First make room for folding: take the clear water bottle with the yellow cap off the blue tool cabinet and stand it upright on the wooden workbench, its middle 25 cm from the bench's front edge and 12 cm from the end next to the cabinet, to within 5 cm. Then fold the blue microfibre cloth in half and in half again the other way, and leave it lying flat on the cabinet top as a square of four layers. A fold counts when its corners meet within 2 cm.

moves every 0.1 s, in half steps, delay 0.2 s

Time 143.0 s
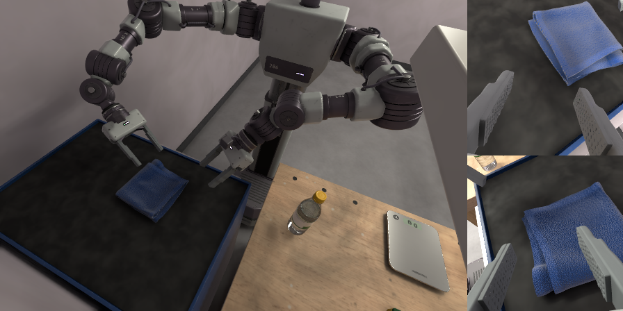C549 R448632354562562452439500421070e437563446 L490633341432567470460500592070e596561348

hold
hold
hold
L489508505500500500487
L475516507501500498475
L465522507
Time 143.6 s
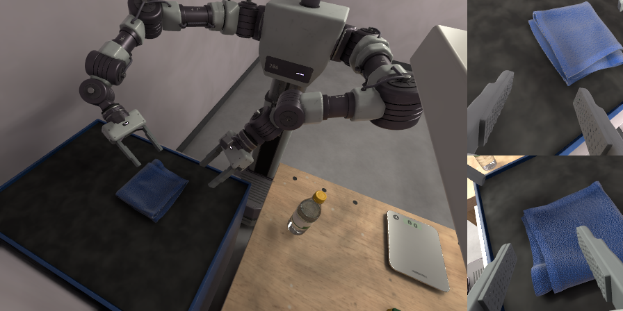C549 R448633354562562452439500421070e437563446 L490633340432567470460500592070e595562348

L465520507501500498471
L467522509501500498500
L467520509501500498476
L469520508501500498500
L467520507501500496483
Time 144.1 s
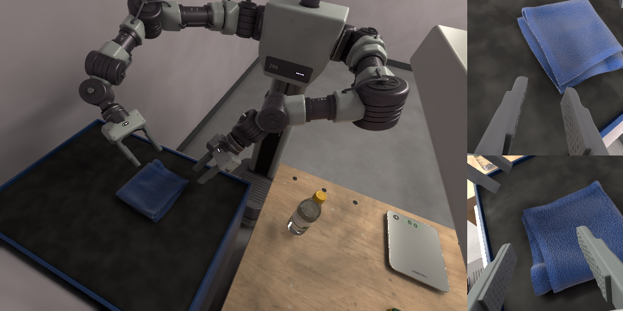C549 R448633353562562452439501421070e437563446 L480639342434569471460500592030e585566351

L467522507
L467522507501500498485
L473524507501500498500
L481524505
L490532503
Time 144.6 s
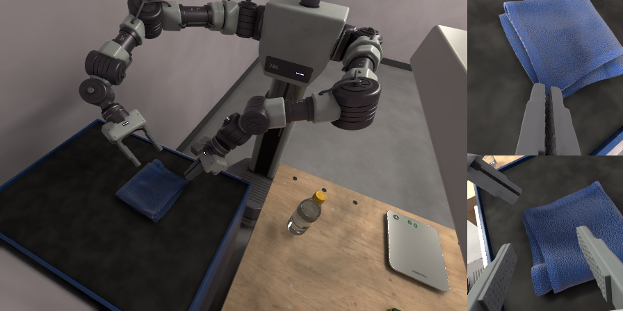C549 R448633354562562452439500421070e437563446 L471645344436572472460500592000e575570355

L496532501
L500526500
L502518501
L502508501
L502500501
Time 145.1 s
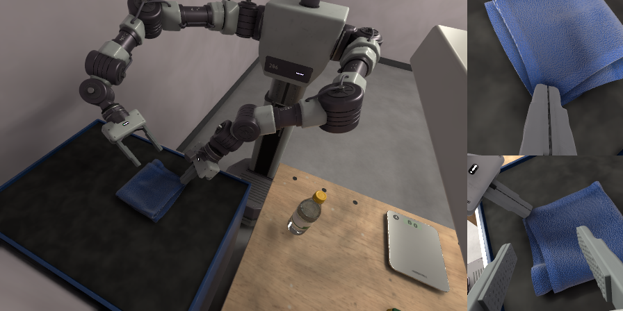C549 R448633353562562452439500421070e437563446 L469652344436572472460500592000e572575357

L502484501
L504470501500500500510e494474502
L511460501500500500508e505470495
L518458499501500502522e516474490
L532462497499500502500
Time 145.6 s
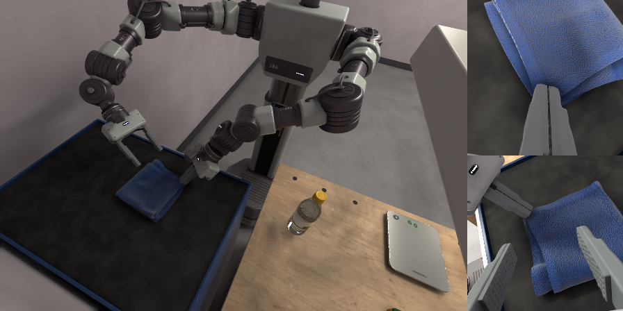C549 R448633353562562452439501421070e437563446 L469650344436572472460500592002e573571357

R504496501 L546466494499500502532
L552468494497500505500
L550466493499500504535
L548466495499500504500
L548466493499500504533
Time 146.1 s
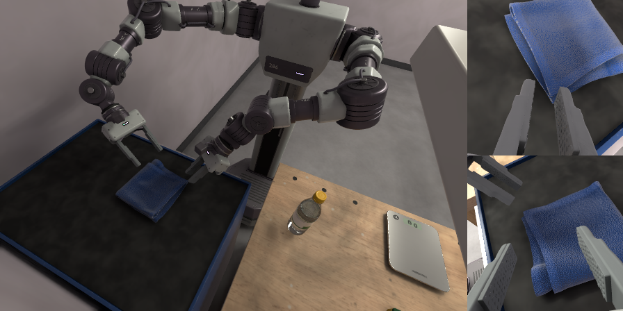C549 R448633353562562452439500421070e437563446 L478641342434570471460500592033e584566352

L550468495497500505500
L548470493
L532480497499500502500
hold
L502498501
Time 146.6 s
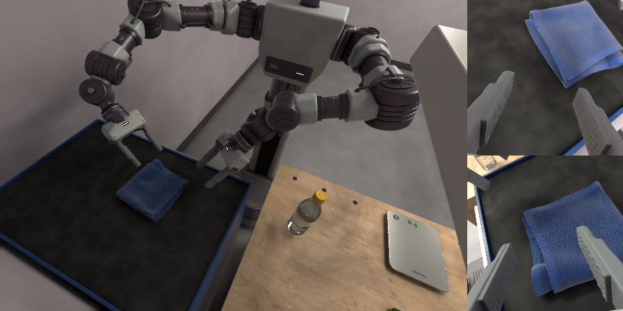C549 R448633353562562452439501421070e437563446 L489634341432567470460500592070e595562348

hold
hold
hold
hold
L504498501
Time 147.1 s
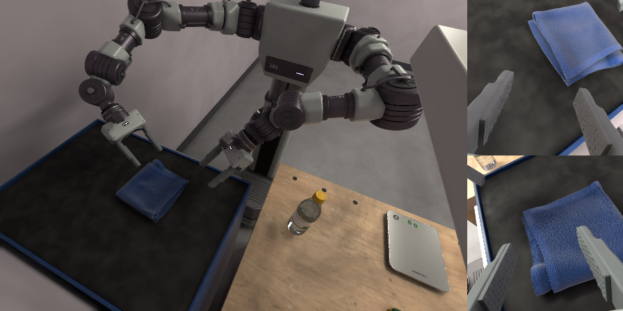C549 R448633353562562452439501421070e437563445 L490633341432567470460500592070e596562348

hold
hold
R496478524500500500507 L523470515500500500510
R492456546500500500513 L543440530500500500520
R489440561 L557420541e538436502
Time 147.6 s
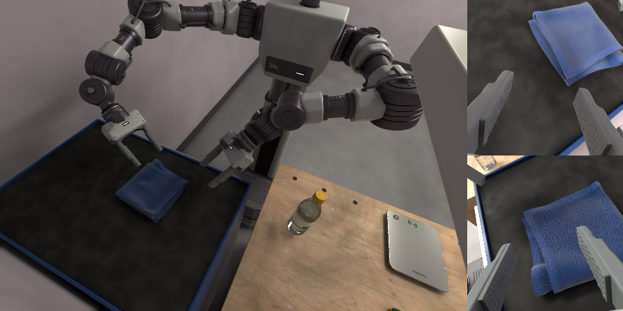C549 R448633354562562452439501421070e437563446 L490633341432567470460500592070e596562348

R492442562498498501511 L553426542e533438506
R489444559 L534452526
R489450551e494482539
R494468531502500499500e499494519 L502500499
hold
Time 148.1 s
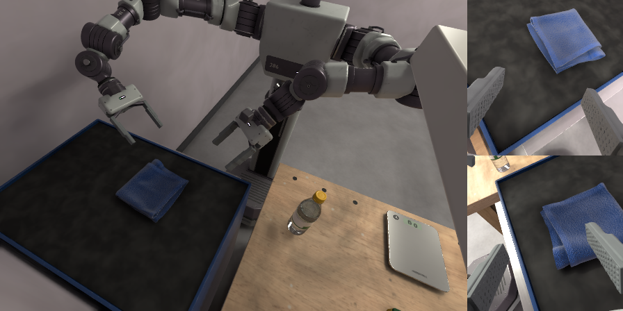C549 R444618369562561452439500421090e433554462 L501618348432567470460500592090e605549349

hold
hold
hold
hold
hold
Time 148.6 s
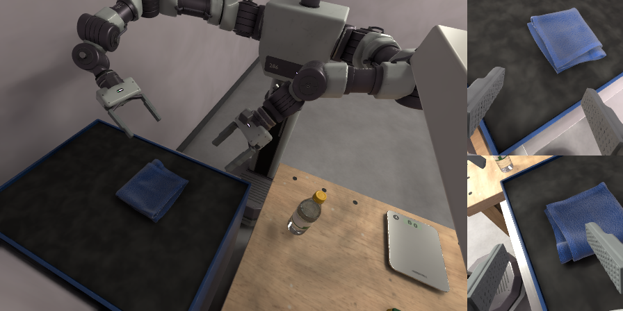C549 R444616370563562452439500421090e433553463 L500618348432567470460500592090e605549349

L501498502
hold
R502498501
L503498503
hold
hold
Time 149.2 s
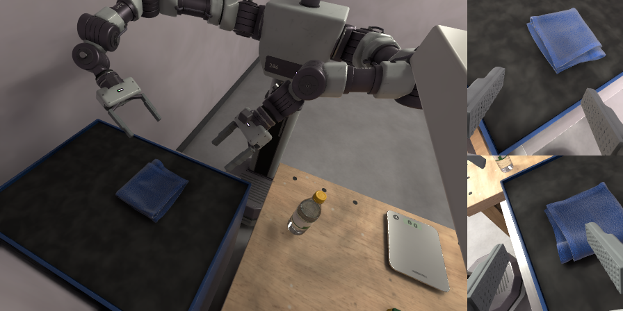C549 R444616371563562452439500421090e433553464 L500618348432567470460500592090e604549349

hold
hold
hold
hold
hold
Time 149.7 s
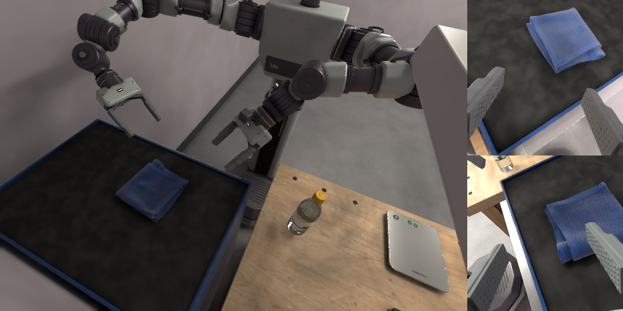C549 R444616371563562452439500421090e433553463 L500618348432567470460500592090e604549349

hold
hold
hold
hold
hold
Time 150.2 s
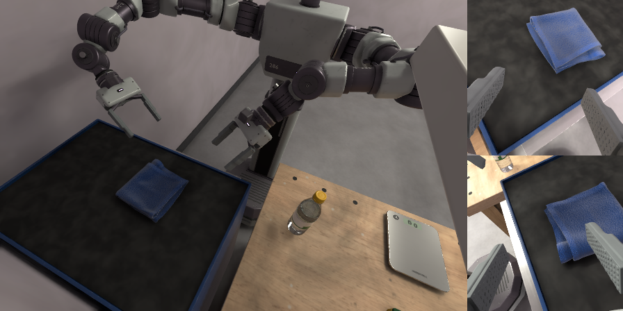C549 R444616371563562452439500421090e433553463 L500618348432567470460500592090e604549349

done
